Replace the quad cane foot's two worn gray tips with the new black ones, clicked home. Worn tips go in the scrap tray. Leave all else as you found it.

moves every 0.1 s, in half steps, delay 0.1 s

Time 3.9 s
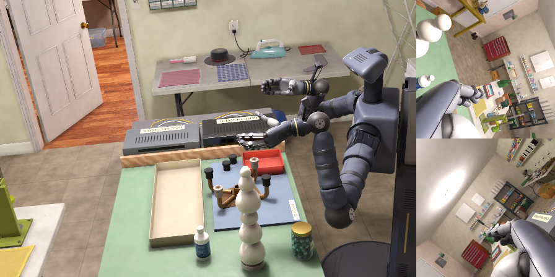C527 R549705752439488422423487562096t515488623i521606624m504606625r487607622l472604602e592776826 L515688639418491557557469576096t515512623i521394624m504394625r487393622l472396602e581760606

hold
R500498500 L500498500
R500492500e500492500 L500490500e500492500
R500482500e500482500 L500482500e500482500
R502474500e500474500 L502474500e500476500
R502466501e500468500 L502466501e500468500
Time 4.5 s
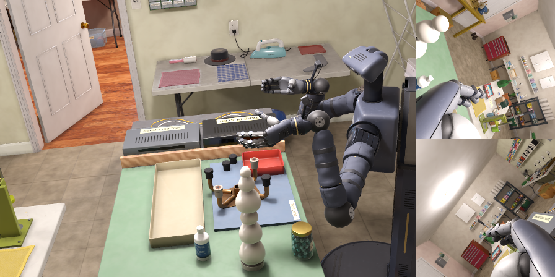C527 R549704752439488422423487562096t515488623i521606624m504606625r487607622l472604602e592774826 L514687639418491557557469576096t515512623i521394624m504394625r487393622l472396602e581758606

R500458502e500460500 L500460500e500460500
R500452500e498454499 L500454500e501452498
R500450500e496450499 L500448500e501448498
R500452500e498454499 L500452500e501450498
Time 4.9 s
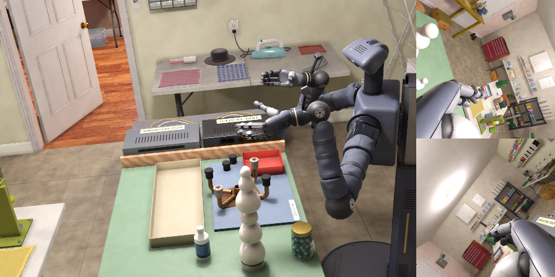C527 R549694753439488422423487562096t515488623i521606624m504606625r487607622l472604602e591765825 L514677639418491557557469576096t515512623i521394624m504394625r487393622l472396602e582749606

R500456500e498456500 L500454502e500454500
R500458500e500458500 L500458502e500458500
R500458502e500458500 L502458500e500460500
R502462501e502462501 L502462500e498462500
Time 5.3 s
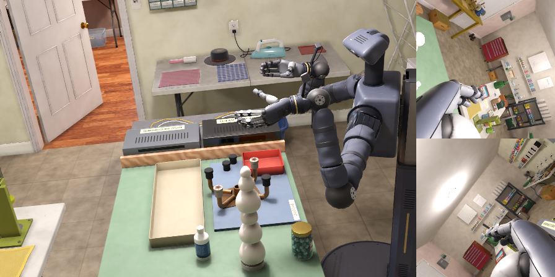C527 R549684752439488422423487562096t515488623i521606624m504606625r487607622l472604602e591755825 L514667639418491557557469576096t515512623i521394624m504394625r487393622l472396602e582738605

R502460500e500460500 L500460500e500460500
R500460500e500460500 L500460502e500460500
R500462500e502462500 L500462500e500462500
R500460500e500460500 L500460500e500460500
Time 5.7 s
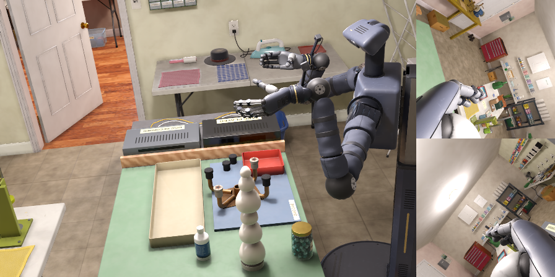C527 R549676752439488422423487562096t515488623i521606624m504606625r487607622l472604602e591746825 L515659639418491557557469576096t515512623i521394624m504394625r487393622l472396602e582729606

R500458500e500460500 L500458500e500460500
R500458500e500458500 L500456500e500458500
R500456500e500458500 L500456500e500456500
R500456502e500456500 L502456501e500456500
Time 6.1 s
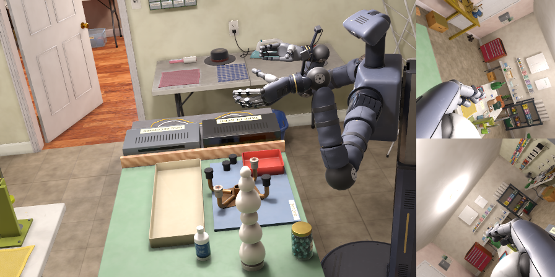C527 R549666752439488422423487562096t515488623i521606624m504606625r487607622l472604602e591737825 L514649639418491557557469576096t515512623i521394624m504394625r487393622l472396602e582720606

R500460502e500460502 L502460501e498460500
R502462500e500462500 L500462500e500464500
R500460500e500460500 L498460500e500462500
R500460500e500460500 L500460500e500460500
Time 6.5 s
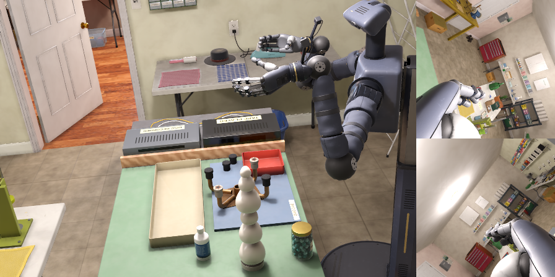C527 R549657753439488422423487562096t515488623i521606624m504606625r487607622l472604602e591728825 L515640639418491557557469576096t515512623i521394624m504394625r487393622l472396602e582711605

R500460500e500462500 L502460500e500462500
R502462500e502462500 L500462500e500462500
R500460502e502460501 L500460502e500462500
R500458502e500458500 L500458502e500458500
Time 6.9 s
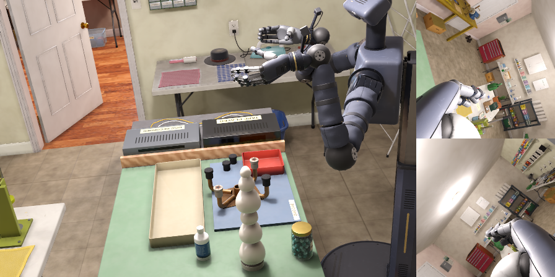C527 R549648752439488422423487562096t515488623i521606624m504606625r487607622l472604602e591719825 L515631639418491557557469576096t515512623i521394624m504394625r487393622l472396602e582703606

R500458500e500460500 L500458500e500458500
R500460500e500458500 L500458500e500460500
R500462500e500462500 L502460500e498462500
R500466500e502466501 L502466500e499468502
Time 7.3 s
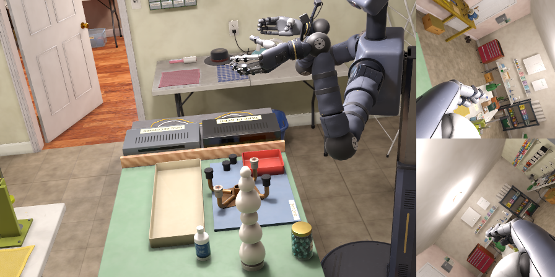C527 R549639752439488422423487562096t515488623i521606624m504606625r487607622l472604602e591710825 L514622639418491557557469576096t515512623i521394624m504394625r487393622l472396602e582693606

R500474500e509474502 L500476500e497478505
R502484500e507484503 L500484500e499486504
hold
hold
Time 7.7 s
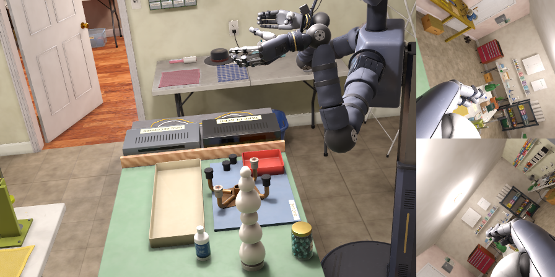C527 R549634752439488422423487562096t515488623i521606624m504606625r487607622l472604602e592704826 L515616639418491557557469576096t515512623i521394624m504394625r487393622l472396602e581688606

R498498500
hold
hold
L500498502
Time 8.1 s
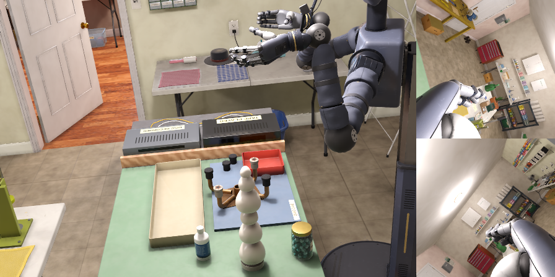C527 R549634752439488422423487562096t515488623i521606624m504606625r487607622l472604602e592704826 L515616639418491557557469576096t515512623i521394624m504394625r487393622l472396602e581688606

B501500505
B504500517
B508500532
L499500496 B511500545
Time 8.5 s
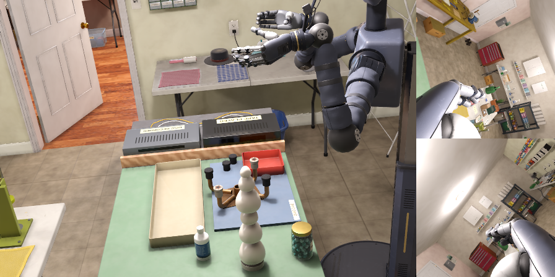C527 R548633751440488421422487561096t515488623i521606624m504606625r487607622l472604602e589704825 L516616637417491555555469578096t515512623i521394624m504394625r487393622l472396602e583688605

R497500495 L499502494 B513501555
B515501564
B517501569
L501498498 B517501572
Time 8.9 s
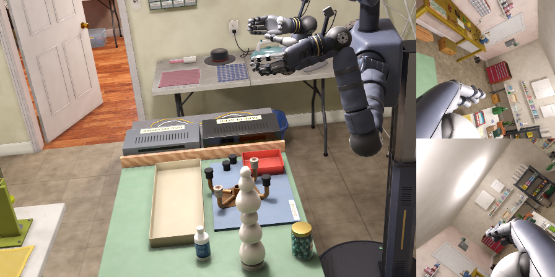C527 R539633732456488411412487545096t515488623i521606624m504606625r487607622l472604602e568704814 L529616614408491539540469586096t515512623i521394624m504394625r487393622l472396602e598688597

B517501573
L502500500 B517501571
B516501565
B514501557
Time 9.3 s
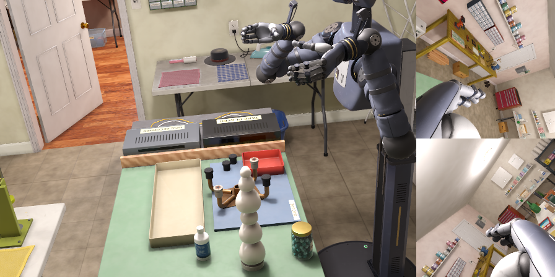C527 R533633708477488403404487525096t515488623i521606624m504606625r487607622l472604602e544704795 L549616591402491518520469593096t515512623i521394624m504394625r487393622l472396602e620688590

L500498502 B511501546
B508500534
L499498506 B505500521
hold
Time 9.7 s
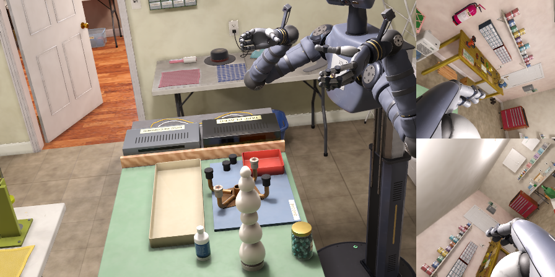C527 R532633694490488401402487512096t515488623i521606624m504606625r487607622l472604602e530704780 L563616579401491505508469595096t515512623i521394624m504394625r487393622l472396602e636688588

R499500506 L497498505
R499500504
hold
hold
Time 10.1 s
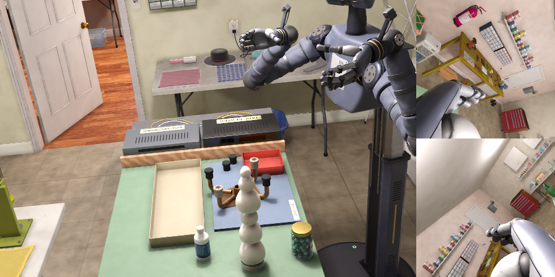C527 R531633694490488401402487511096t515488623i521606624m504606625r487607622l472604602e528704779 L563616580400491505507469595096t515512623i521394624m504394625r487393622l472396602e637688588

hold
hold
Rr500498500
Ri501500500m501500500r500475500l501490505
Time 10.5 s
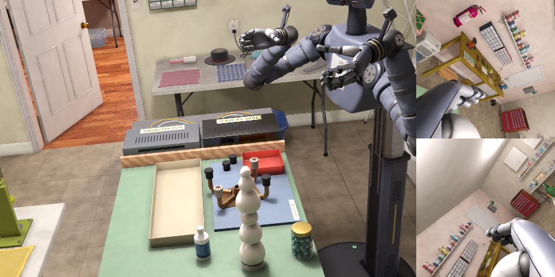C527 R531633694490488401402487511096t515488623i521606624m504606625r487607622l472604602e528704779 L563616579400491505507469595096t515512623i521394624m504394625r487393622l472396602e637688588

Ri502500500m502500500r501445484l504460505
Ri502500500r502441459l507438483
Rr502462446l506448457
Rr501487462l503476456
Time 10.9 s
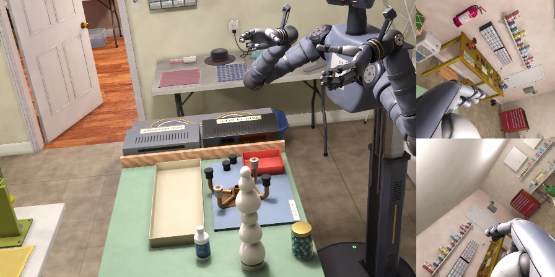C527 R531633694490488401402487511096t515488623i523605624m506606625r489545594l477550598e528704779 L563616580400491505507469595096t515512623i521394624m504394625r487393622l472396602e637688588

Rl500498475
Rr501500496l500501491
Rl501500496 Lt501500500i500499500
Rl501500498 Lt520488503i501493497m500496500r500499500
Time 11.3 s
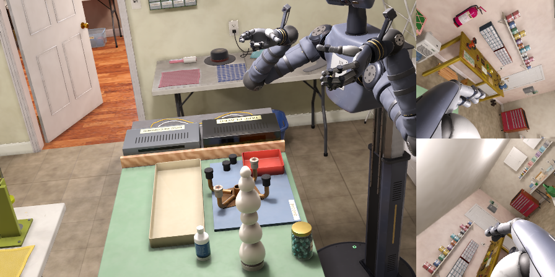C527 R531633694490488401402487511096t515488623i523606624m506606625r490540567l478539562e528704779 L563616580400491505507469595096t515512623i521394624m504394625r487393622l472396602e637688588

Rl500500499 Lt550458495i502483492m500486497r499491497l499498499
Rl500500499 Lt559429477i504468479m500466488r498484494l495492495
Lt534412458i505470478m500466485r496471483l491486489
Lt494422456m500472482l490485486
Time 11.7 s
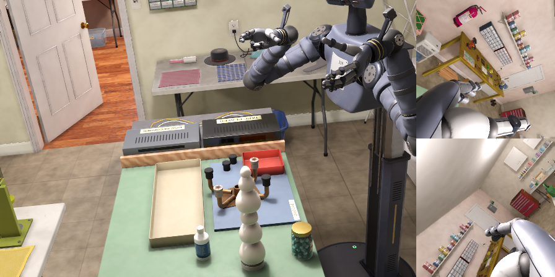C527 R531633694490488401402487511096t515488623i523606624m506606625r490540566l479539560e528704779 L563616580400491505507469595083t564476619i523378617m504377622r487384619l470393601e637688588

Lr498485489l493491490
Lt483480488i500499498m501492493l497494493
Lt496500501i496511510m500506506r499501501l499498497
Lt496514509i491540524m499549522r500524513l500508506
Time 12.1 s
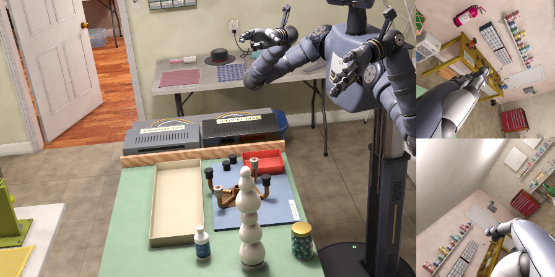C527 R531633694490488401402487511096t515488623i523606624m506606625r490540566l479539560e528704779 L563616580400491505507469595029t560399576i526362604m504348604r483360604l461380589e637688588

Lt488528513i491569523m500594504r504574511l506546516
Lt476540507i495571512m502593464r507593474l514575494
Lt468541496i499551500m503556452r506569449l515568463
Lt477529493r503526453l517531456
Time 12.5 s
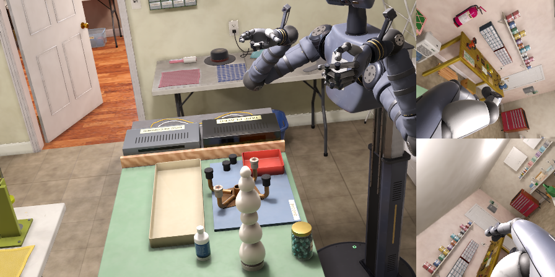C527 R531633694490488401402487511096t515488623i523606624m506606625r490540566l479539560e528704779 L563616580400491505507469595000t541431588i516435628m505450597r488450601l464448597e637688588

Lt486514495i501510497l506505475
Lt494506497m500500495l501500492
R500504500t500505501i501492501m500495500 L499502502t497504499m500500496r500500498l500500497
R496516501504498501500t500512501i501485501m500488500 L490512511495502497500t498503498i500501500r500500499
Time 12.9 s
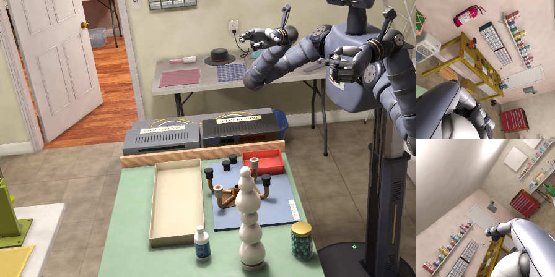C527 R531633694490488401402487511096t515488623i523605624m506606625r490540566l479539560e528704779 L563616580400491505507469595000t522453582i517451624m506456576r490460567l478461561e637688588

R490534502510498500500i500486501m500488500 L480526521490506492500
R482558504516496498500t500513500i500489500m500488500 L465542537485510487500
R477578505522494499500t500513500i500489500m500488500e523526573 L454556550479512482500
R474590504525492500500t500514500i500489500m500488500e527522582 L448566557477514481500
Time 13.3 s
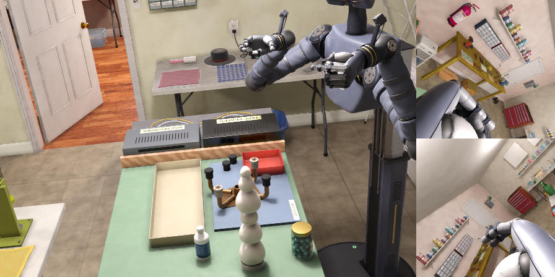C527 R530641694492495400401486509076t515501624i524589626m506593625r490540566l479539560e531708785 L559622584400497509509475596000t521456580i517452625m506456574r490460566l478461560e636691589

R474596504527492500500t500511500i500495500m501488500e531520579 L446570558477514481500
R474598504529492500500t500504500i500495500m501495500e531514571 L449574555477514479500
R474596502529494500500t500503500m500496500e526506566 L451576553479514478500
R476596502527494500500t500503500r500500499e524500558 L453578552481512480500
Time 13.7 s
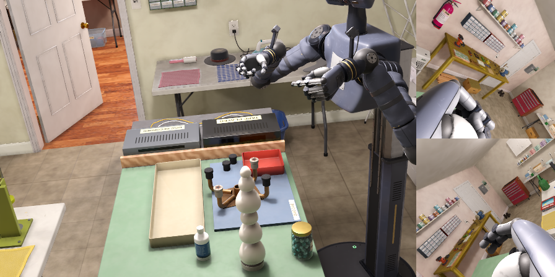C527 R523665695498518402401486499050t515514624i524579626m507579625r490540566l479539560e538713802 L546640599403517519518493598000t521456580i517452625m506456574r490460566l478461560e637696590

R477596505527492500500t500512499i499493499m500493499r500500497l500501498 L453578552481510482500
R478596509529492500500t500503500i500498500m500498500r499500500l501500500 L454580552483510481500
R482598510529492500500t500498500i500501500m500501500l500500501 L457582553485510481500
R486598511527494500500m500503500e516492535 L461582552486508483500e504460489
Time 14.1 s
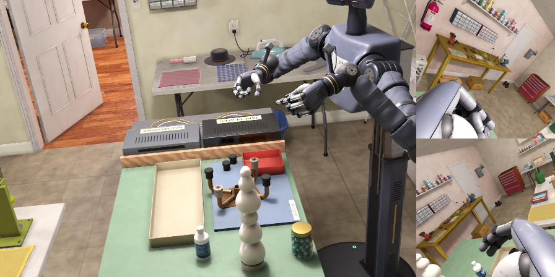C527 R519685696503535406401487492037t515522624i523573625m506575625r490540565l479539558e543712813 L537656609408531523524502597000t521456580i517452625m506456574r490460566l478461560e639696590

R489598515527494500500 L463582552486506483500e491454486
R494596518529492500500 L467584551488506482500
R497596521529492500500 L467588553490506484500
R497598521529492500500 L468590557490506484500
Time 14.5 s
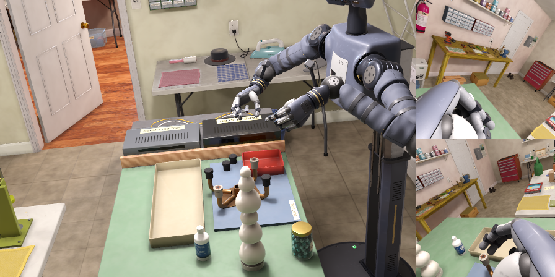C527 R517707700508554416402490484046t515517624i524577625m506577625r490540566l478539560e546710820 L530675620414545523530509595000t521456580i517452625m506456574r490460566l478461560e636689588

R497598523527492500500 L471588560490504484500
R499596523527494500500 L475586561491504486500
R499596523527494500500e503498505 L478584563491504486500e447562535
R501592522527494500500 L482584566492504485500e451558538
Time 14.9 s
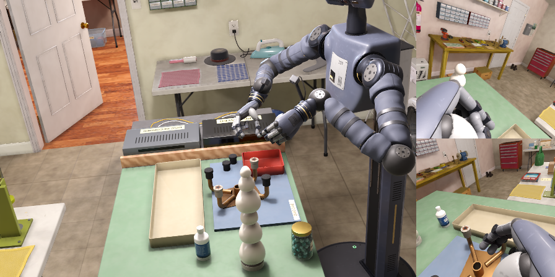C527 R517732706514571431403495476046t515516624i524577625m506578625r490540566l478539560e549711824 L523697635421557522535513593000t521456580i517452625m506456574r490460566l478461560e622705594

R500582518525494500500 L482584566493504487500e457558545
R501562514518494500500 L485584567493504489500e464558549
R500540508512496499500 L488582571494504491500e467554553
R499518504 L492578574494504491500e471550552
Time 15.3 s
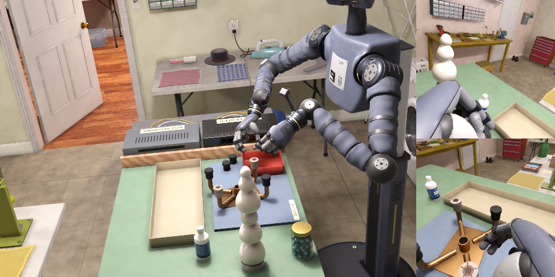C527 R517748709516581443404499471046t515516624i524577625m506578625r490540566l478539560e550711824 L520713648427565521538515591000t521456580i517452625m506456574r490460566l478461560e613718604

R500504502 L495576575494504491500e473546553
L495576577492504494500e478544556
L498574579493504496500e483542557
L500572580495504495500e484538557
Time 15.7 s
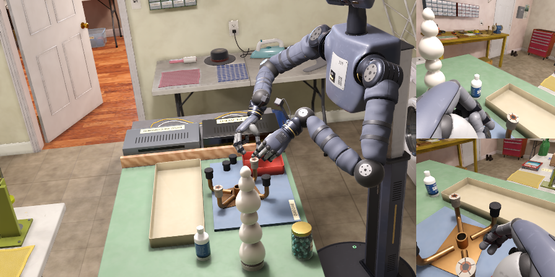C527 R517750710517582445404500471046t515516624i524577625m506578625r490540566l478539560e549711823 L519733666431570519542518589000t521456580i517452625m506456574r490460566l478461560e607729616

L502570580495506495500e486536557
L504566579495506497500e490532556
L505560573497506497500
L504544554498504499500
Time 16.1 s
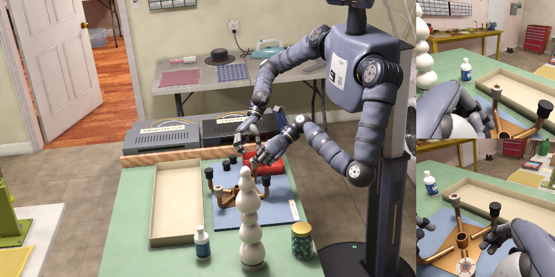C527 R517750710517582445404500471046t515516624i524577625m506578625r490540566l478539560e549711823 L520748684434573518546520586000t521456580i517452625m506456574r490460566l478461560e604737629

L504528534498502499500
L502512516
hold
L500500500
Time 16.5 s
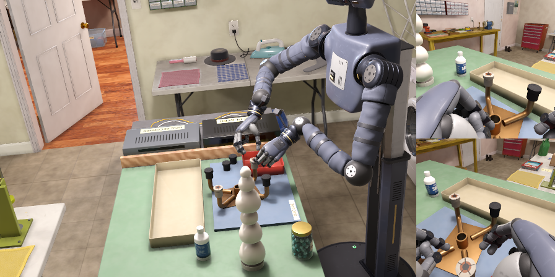C527 R517750710517582445404500471046t515516624i524577625m506578625r490540566l478539560e549711823 L520753691435574518548521585000t521456580i517452625m506456574r490460566l478461560e604740636

hold
R501502498 L500502500
R502510491 L500514498
R505520485 L499532494500502500500
R506530480500500502500 L497554495e511500493
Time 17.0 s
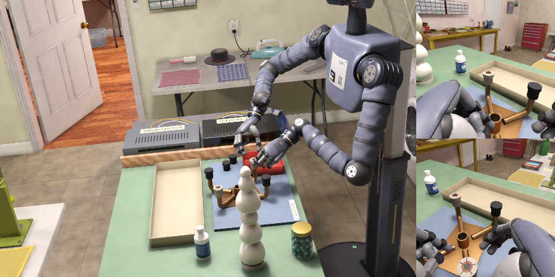C527 R517752709517582445404500471046t515516624i524577625m506578625r490540566l478539560e549712823 L520755691435574519548521585000t521456580i517452625m506456574r490460566l478461560e604740636

R506534480 L493572497e508504500
R506532482 L490582502e509508510
R503528487 L491582504e508508515
R504522489 L495570503e507506513
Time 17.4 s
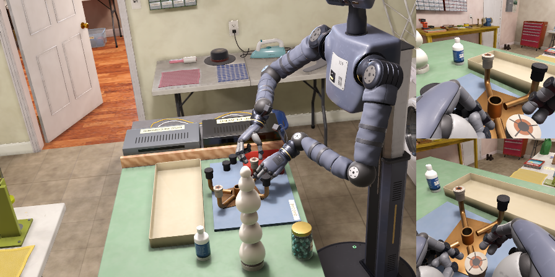C527 R518759705516582445404500471046t515516624i524577625m506578625r490540566l478539560e550717818 L518771690435574519548521585000t521456580i517452625m506456574r490460566l478461560e606741636

R504520491t500506500i500495500m500495500 L498556500e507506511
R503512493t500513500i500488500m500489500 L502540500e504504507
Ri500488500m500489500 L502526500
Rt500511500i500488500m500488500 L502526500
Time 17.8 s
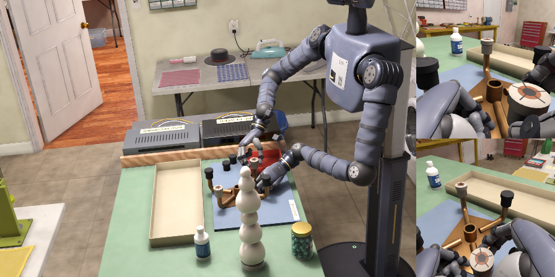C527 R519762703516582445404499471030t515524624i524569626m506570625r490540566l478539560e551719816 L517780690434572519548521585000t521456580i518452625m506456574r490460566l478461560e607742638

Rt500498500i500499500m500495500
R496504499t501506498i499494498m500497498r500500499l501500499
Rt502521493i498489496m499492496r500500497l501500497 L502526500
Rt503534486i497483494m499487493 Li499499500
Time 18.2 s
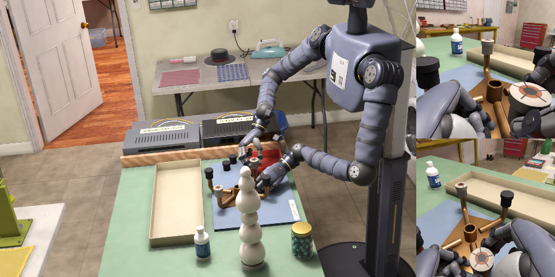C527 R519762703516582445404499471025t515526624i524565626m506566625r490540566l479539559e551719816 L517780690433572519548522585000t521456580i518453624m506456574r490460566l478461560e608742638

Rt504535486i497482494m499485494r500500497l501500497 L502532500
R496500501i497481493m500484493r500500497l501500497 L502540500
R496494501i498481493 L502546501i499498501
R494490501r500500497l500500498 L502552501i498497501
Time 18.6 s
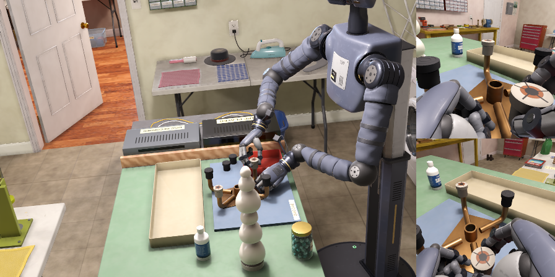C527 R520762703516582445404499471022t515529624i523565625m506566625r490540562l479539556e551719816 L517780690432571519547522585000t521456580i518453624m506456574r490460566l478461560e608742638

R494484499t503533485r500501497l500500498 Li498498501
R496478499 L502552501i498499500
R494474499r500501497l500501498 Li498497501
R494476499 L504552501
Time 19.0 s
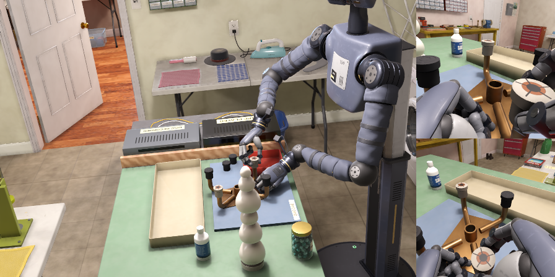C527 R520761703516583446404500471022t513530624i524565625m507567625r490540559l479539553e551719816 L517780690432570519547522585000t521456580i518454624m506456574r490460566l478461560e608742638

R494480499t507532486m498481492r500501498 Li498497501
Rl500501499 Li498497501
Li498497501
Rr500502499l500501499
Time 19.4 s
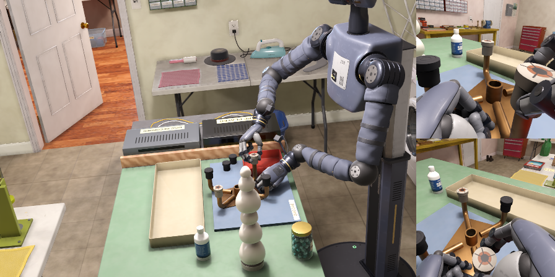C527 R520757703516582445404499471021t514530624i525564625m507567625r490541557l478541552e550718816 L517780691431570519547523585000t521456580i517452624m506456574r490460566l478461560e608742639

R492500500t506529488i497484494m499484493
R494488499t505521493i497488496m499487495l500501499 L501546498
R499482506501502498500t505523492i497487496 L501538498
R517500527504508499500t504520494i498488497m500489496 L501532498500500490500
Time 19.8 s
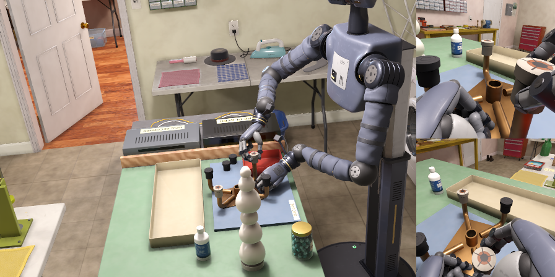C527 R520755704516582445404499471022t516529624i524565625m506566625r490543556l478542551e550718817 L517780691432571519547522585000t521456580i517452625m506456574r490460566l478461560e608742639

R534526550508512500500t502519494i499489497m500491497 L501526498
R549540562510516500500t501520493e547506544 L501526498i499498500
R552544564508516500500t501519494m500492497
R543554554508512498500t501520494m500491497
